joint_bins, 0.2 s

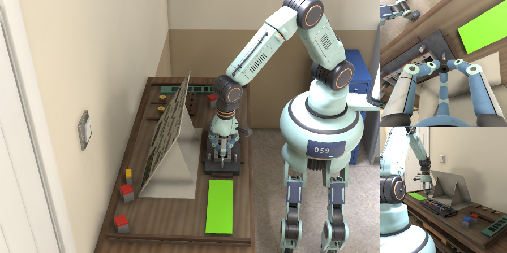R joints 52 26 102 3 47 7, 288 -401 113, -4 -5 -100, 50 -87 2, 17, tips 0 -16 146, 14 8 146, -15 9 146. Torso joints 287. Base. Camera 1689 -372 1165, -82 -8 -56, -8 100 -3

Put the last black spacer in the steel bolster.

129 129 127 131 128 125 5 128 128 128 128 128 128 128 128 128 128 128 128 128
